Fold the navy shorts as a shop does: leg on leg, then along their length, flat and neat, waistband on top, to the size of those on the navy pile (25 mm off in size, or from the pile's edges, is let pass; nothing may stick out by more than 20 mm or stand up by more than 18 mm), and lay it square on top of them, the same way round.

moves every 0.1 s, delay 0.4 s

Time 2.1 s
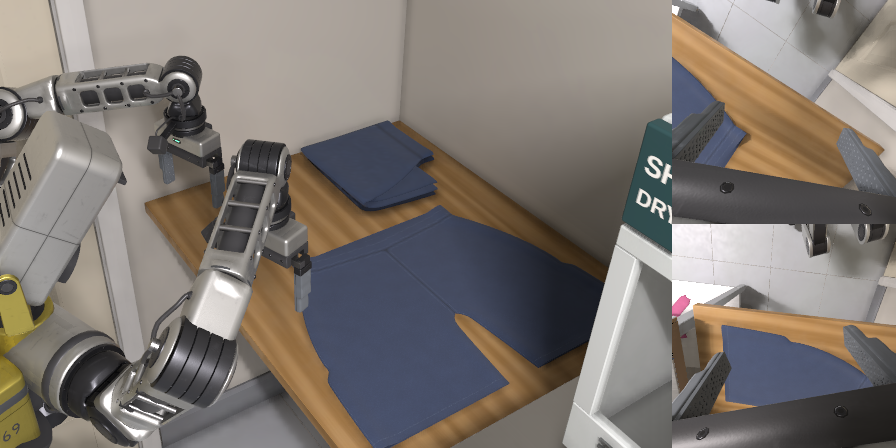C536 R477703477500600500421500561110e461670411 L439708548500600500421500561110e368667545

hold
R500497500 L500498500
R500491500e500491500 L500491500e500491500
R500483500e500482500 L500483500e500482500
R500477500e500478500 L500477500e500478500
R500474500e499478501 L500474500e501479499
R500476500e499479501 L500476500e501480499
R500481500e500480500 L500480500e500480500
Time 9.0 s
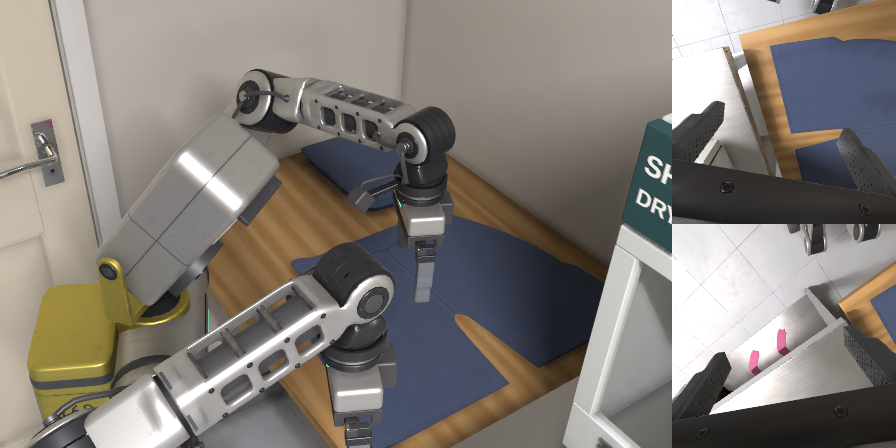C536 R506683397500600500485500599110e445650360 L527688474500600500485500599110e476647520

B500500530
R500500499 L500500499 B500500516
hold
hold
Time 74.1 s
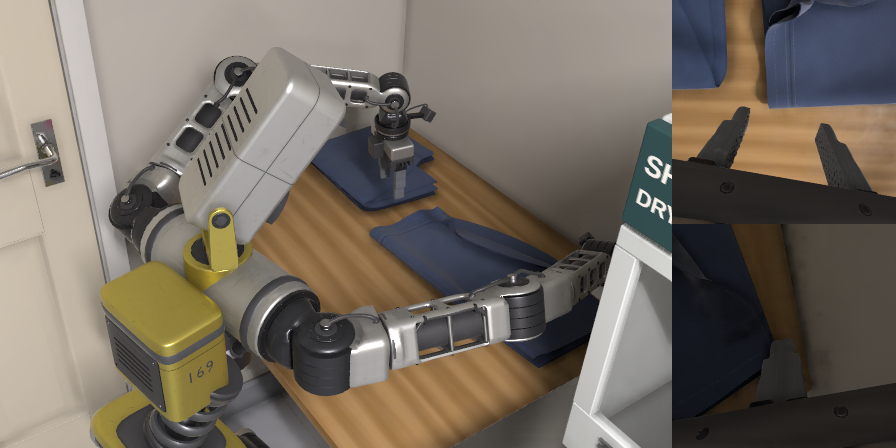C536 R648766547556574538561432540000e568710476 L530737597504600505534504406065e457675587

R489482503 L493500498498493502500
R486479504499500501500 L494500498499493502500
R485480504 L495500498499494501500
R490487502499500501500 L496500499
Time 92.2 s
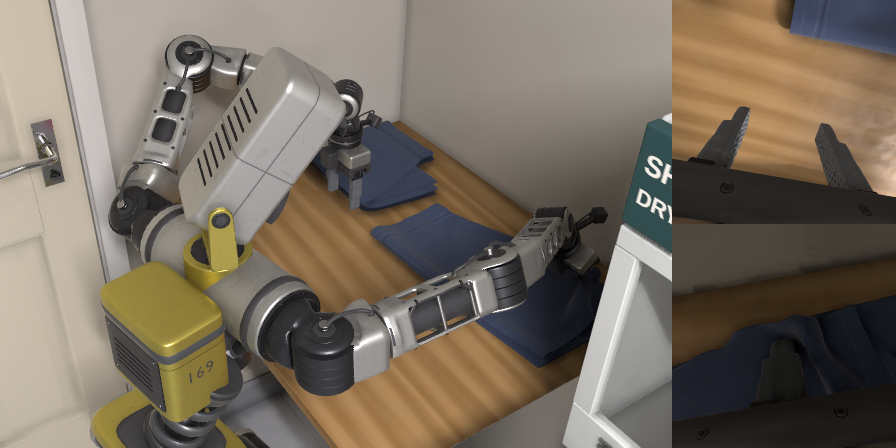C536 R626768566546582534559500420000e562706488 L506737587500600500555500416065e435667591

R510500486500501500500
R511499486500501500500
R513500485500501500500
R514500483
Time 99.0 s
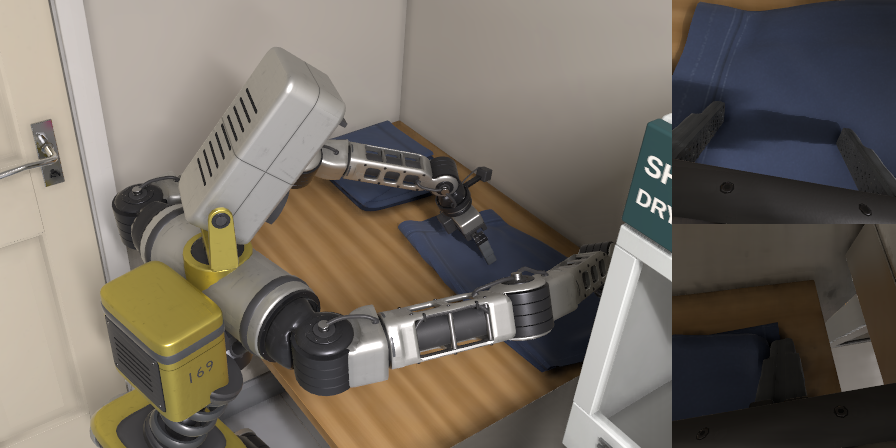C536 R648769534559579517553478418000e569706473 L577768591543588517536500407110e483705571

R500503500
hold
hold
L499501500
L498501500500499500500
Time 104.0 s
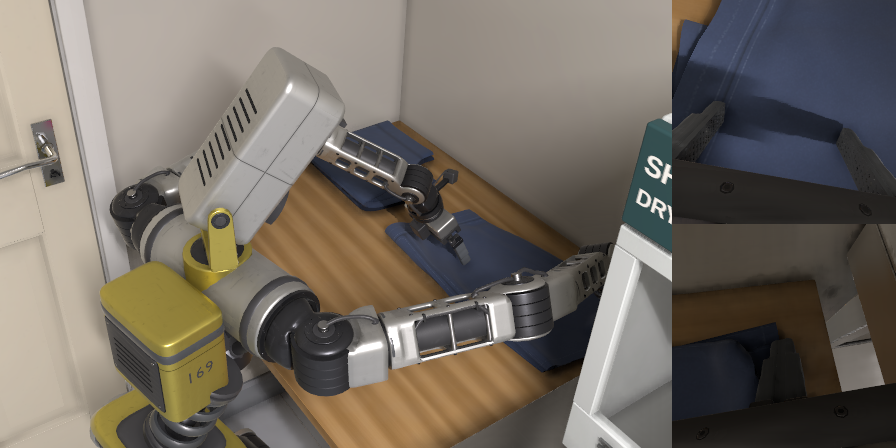C536 R648769534559579517553477418000e569706473 L561769590540588526554500416109e473692581

L494503500499498501500e496503505
L494504499499498501500e497501503
L495503499499497500500e498500502
L494503499
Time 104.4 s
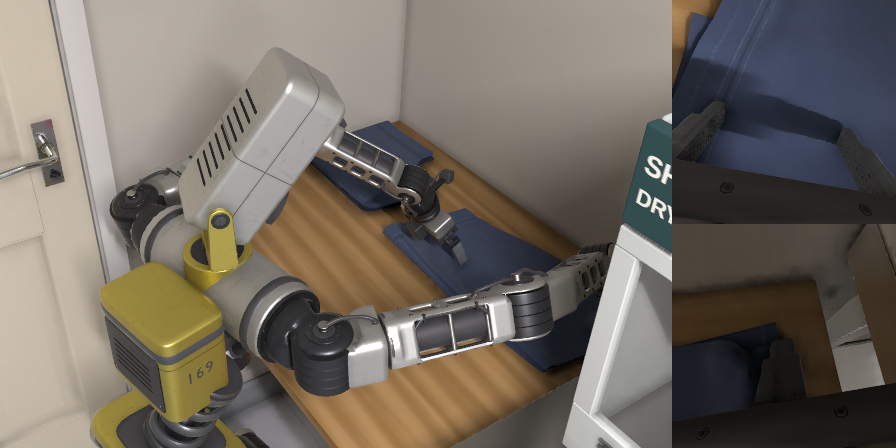C536 R648769534559579517553478419000e569706473 L559769590539588526556500417109e472692582

L494503499499498501500
L495503500499498501500
L495503500500498500500
L494503499500497500500
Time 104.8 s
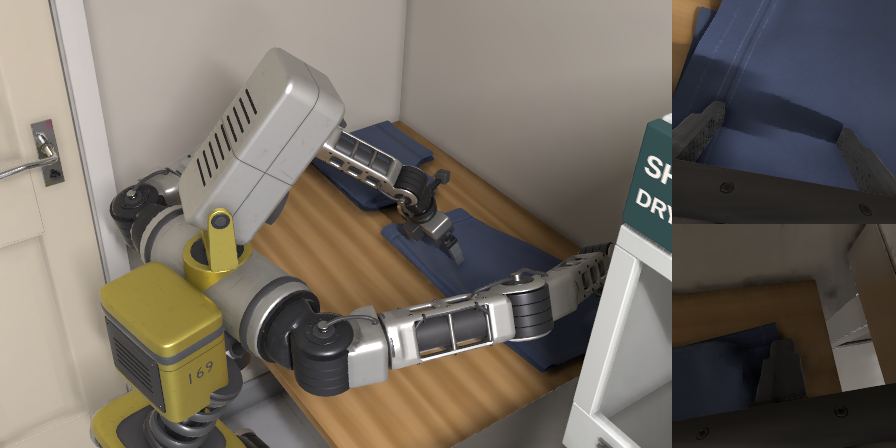C536 R648769534559579517553478419000e569706473 L557769589538588527558500419109e471692583

L494503499499497501500
L495503499
L495503499499498501500
L495503499
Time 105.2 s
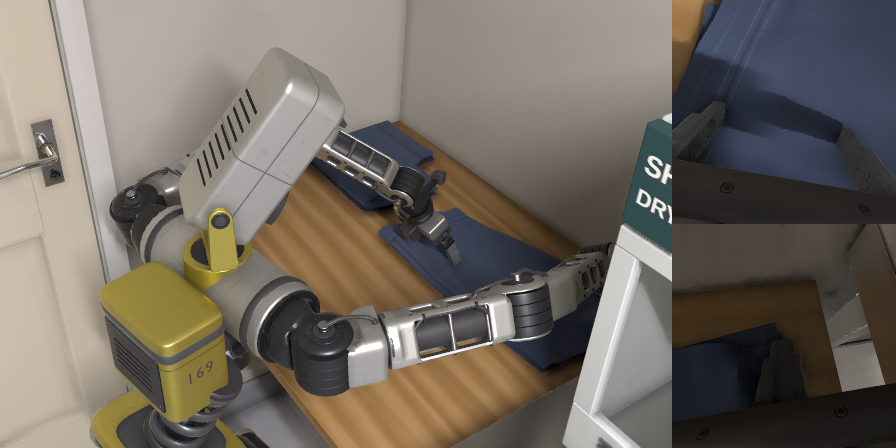C536 R648769534559579517553478419000e569706473 L555769589538588528560500420109e470690584

L495503499499498500500
L495503499499497500500
L495503499
hold
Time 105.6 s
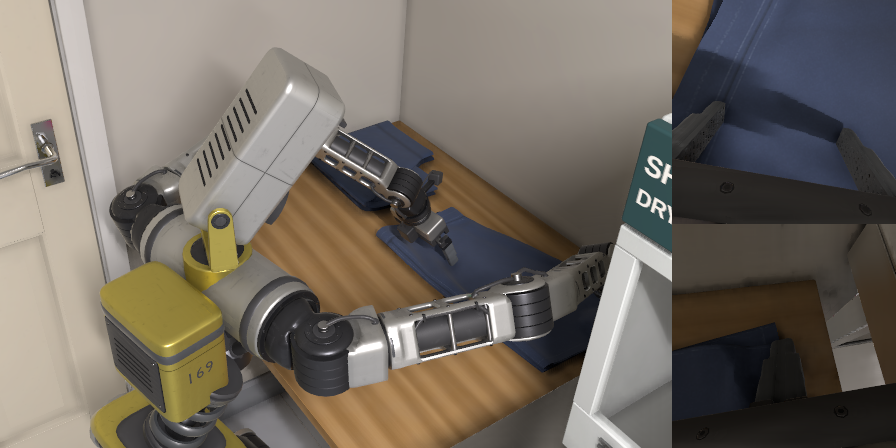C536 R648769534559579517553478419000e569706473 L554769589537588529562500421109e469689584

hold
hold
L497503499499498501500
L496503498
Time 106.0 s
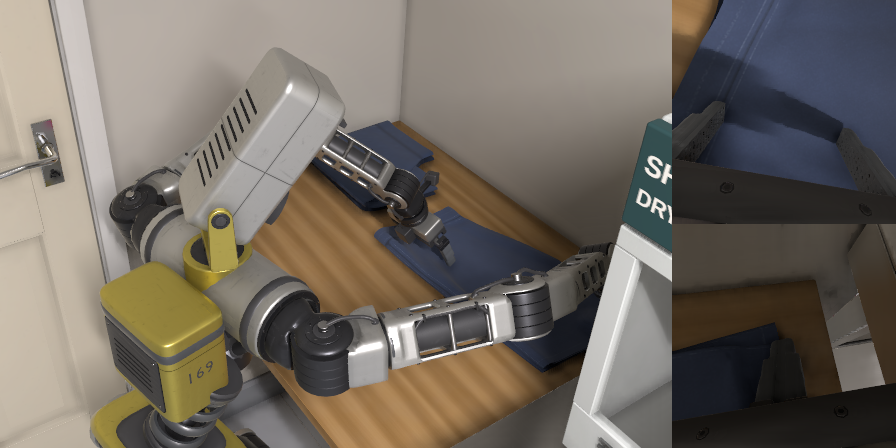C536 R648769534559579517553478419000e569706473 L552769588536588530564500423109e469688584

L495504497499498500500
L495504496499498500500e498502503
L494504496499497501500e497504504
L494504496e497505504
L494504496499498500500e498503503
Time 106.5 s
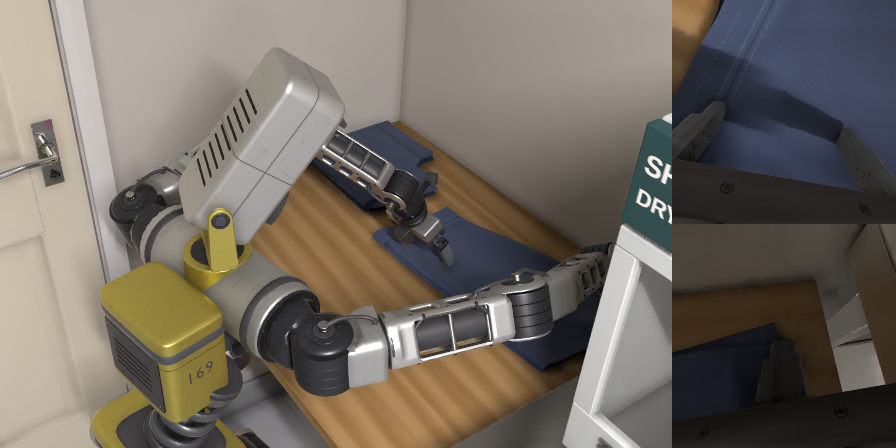C536 R648769534559579517553478419000e569706473 L551769588535589530564500424109e469688584

L494504496499498500500
L494504497499497501500
L495504497
hold
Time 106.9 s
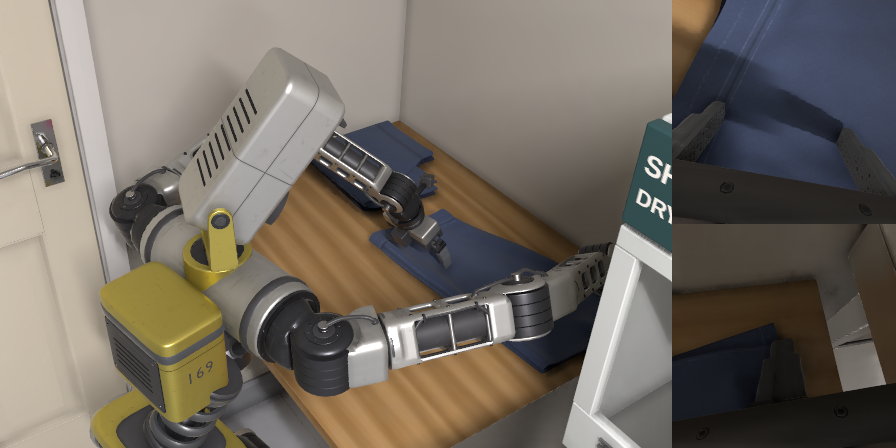C536 R648769534559579517554478419000e569706473 L549769586535588531566500425109e468689585

hold
L498504500
hold
hold
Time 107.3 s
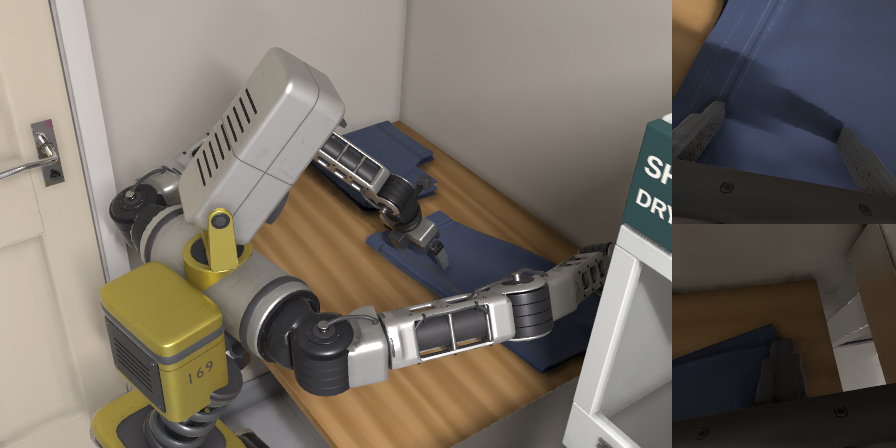C536 R648769534559579517554478419000e569706473 L548769584534588532568500427109e467688585

L498503500
L498502500
L497502499
L496503497499498500500
L496503497
L496503497499498501500
L495503497499498501500
L495502496499498500500
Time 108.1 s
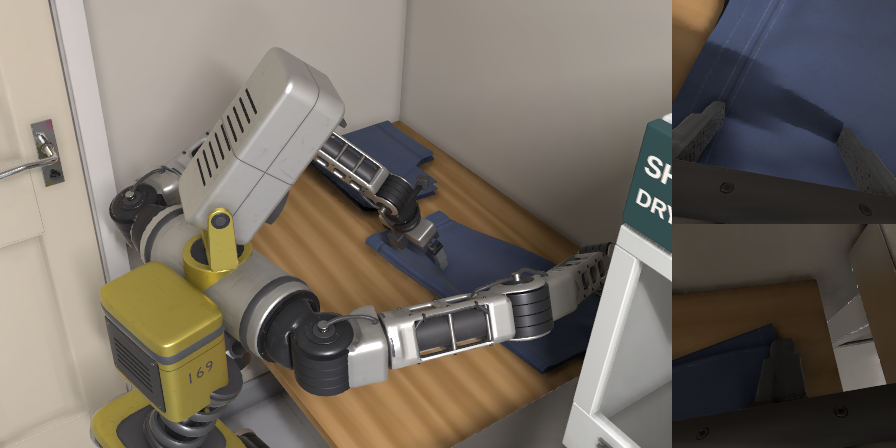C536 R648769534559579517554478419000e569706473 L547769584534588532568500427109e467688585

L495502496499497500500
L496503497
L497503498
hold
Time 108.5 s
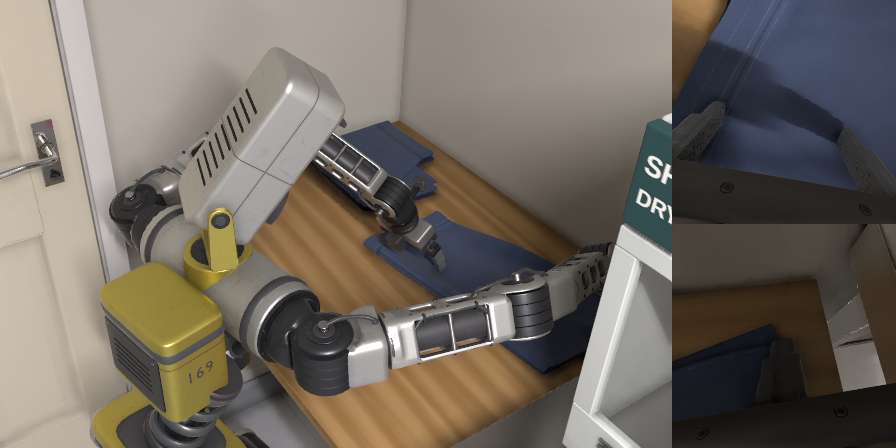C536 R648769534559579517554478419000e569706473 L546769583533588533570500428109e467687585

hold
hold
hold
hold
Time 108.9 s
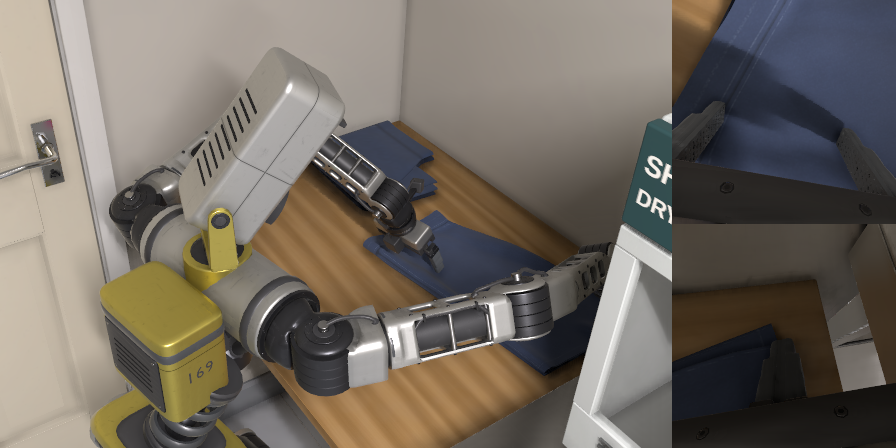C536 R648769534559579517554478419000e569706473 L544769582533588533571500430109e467686585

hold
R501495498 L499495500
R501487498 L499488500
R501480499 L500482500
R500478501 L501480500
R498477502502499501500 L502479501499500501500
R496478504504498503530 L503478502499501501470
R493478507504497503500 L505478505499502502500
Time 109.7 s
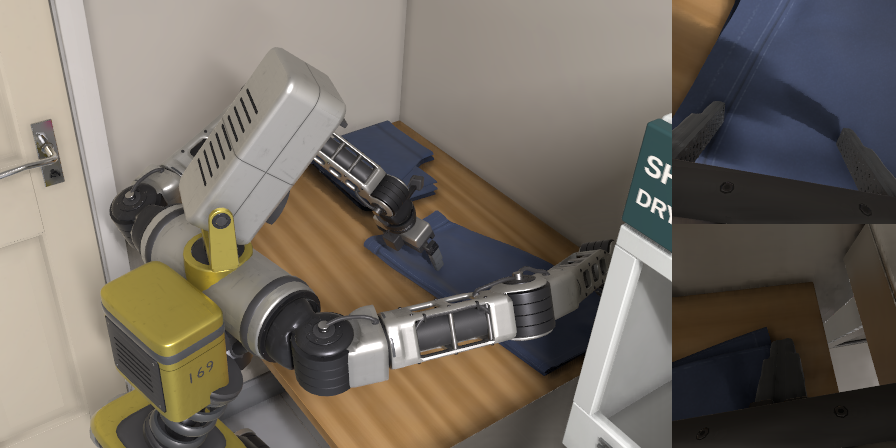C536 R648767533559579517553477419000e569704472 L544768582532589533571500430110e466685585

R488479510504497503540 L508479508498502502473
R485479514504498504535 L510480512498502502500
R482481517504498504500 L513481514498502502500
R479483520505497503500 L516483516498502502500
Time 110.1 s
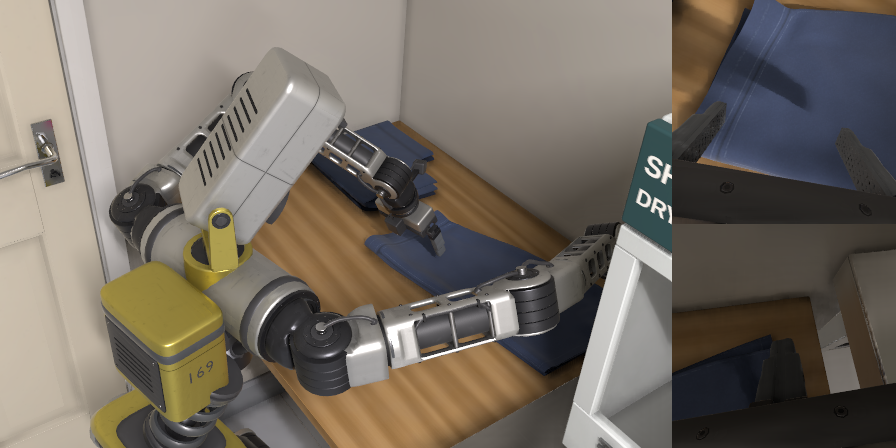C536 R647757534558579519554480419000e569700469 L544759582532589532571500430107e464681585

R477485520504498503500 L517484518
R476488521504498503500 L517485518499501501500
R476490522504498503500e497491505 L517488518498501501500
R479494519503498503500e497492506 L516491516499501501500
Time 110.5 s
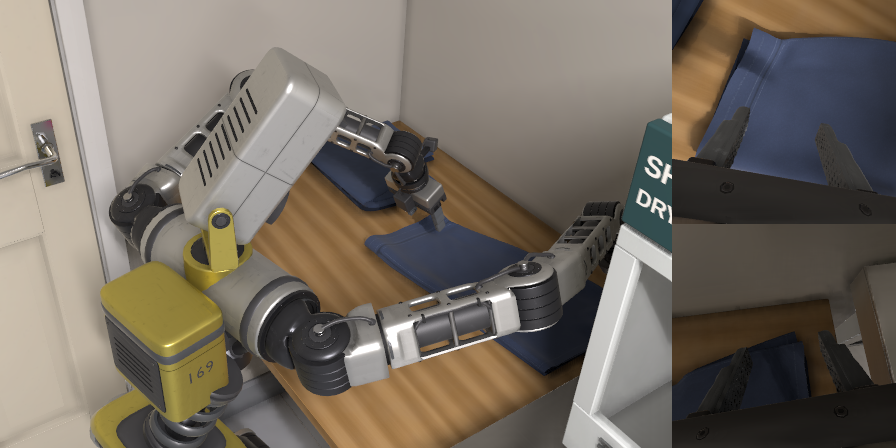C536 R641747540552581527559489420065e569695468 L549748587530591528569500427065e464681585

R483496516502498502500 L513494514499501501500
R490498509 L508496508
R496499503
hold
